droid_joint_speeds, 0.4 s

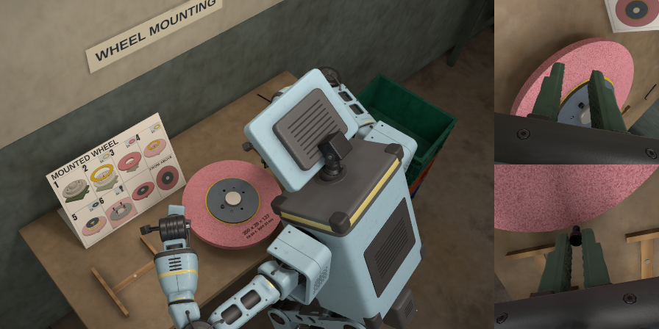R joints 118 30 -80 122 -85 99 14, 387 -90 145, -1 0 -100, 98 -20 -1, 12. L joints 111 85 -71 127 -79 64 -103, 449 303 193, 37 -45 -81, 45 -67 59, 25. Torso joints 375. Base. Camera -183 931 1733, 31 -49 -81, -79 -61 6

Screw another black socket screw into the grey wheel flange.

[0.01, -0.72, -0.07, -0.52, -0.10, -0.02, 0.19, 1.00, 0.00, 0.00, 0.00, 0.00, 0.00, 0.00, 0.00, 0.77, 0.000, 0.000, 0.000, 0.000]
